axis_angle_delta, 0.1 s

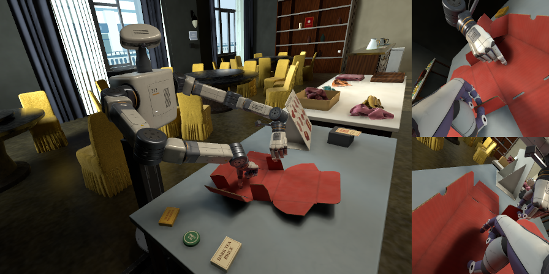R 562 -25 17, 0 1 -100, 10 100 1, 44, tips 15 7 124, 16 88 126, 6 44 73, -10 40 65, -21 39 59. L 671 123 65, 17 0 -99, -6 100 -1, 0, tips 18 -37 106, 19 -51 108, 6 -44 65, -10 -41 58, -21 -40 53. Base. Camera 830 -783 597, -47 79 -40, 87 48 -8

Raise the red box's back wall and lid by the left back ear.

right position: -0.2 -0.5 -2.1; rotation: -0.86 0.51 0.06 1.2; gripper: 4.8; thumb: 0.0 -0.3 0.1; index: 0.0 0.3 0.0; middle: 0.0 0.0 -0.1; ring: 0.0 0.0 -0.1; little: 0.0 0.0 0.0
left position: -1.7 0.1 0.2; rotation: -0.07 -0.99 0.12 2.3; gripper: 0.0; thumb: 0.3 -2.1 -1.4; index: 0.5 2.0 -1.7; middle: 0.0 0.0 -0.1; ring: 0.0 -0.1 -0.1; little: 0.0 0.0 -0.1
base: 0.0 0.0 0.0
